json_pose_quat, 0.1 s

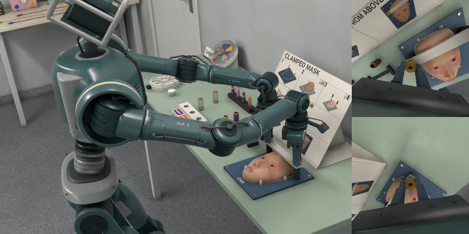R 609 -124 88, 1 0 -100, -50 -87 0, 27. L 573 43 85, 1 1 -100, -52 -85 -1, 26. Base. Camera 64 -1430 1024, 11 87 -47, 98 -18 -11
{"right": {"position": [0.609, -0.124, 0.088], "rotation": [0.001, 0.966, -0.257, 0.007], "gripper": 0.027}, "left": {"position": [0.573, 0.043, 0.085], "rotation": [0.006, -0.963, 0.271, -0.002], "gripper": 0.026}, "base": [0.000, 0.000, 0.000]}

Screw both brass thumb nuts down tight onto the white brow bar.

{"right": {"position": [0.608, -0.126, 0.088], "rotation": [-0.002, 0.878, -0.479, 0.007], "gripper": 0.000}, "left": {"position": [0.574, 0.043, 0.085], "rotation": [0.006, -0.869, 0.496, 0.001], "gripper": 0.000}}
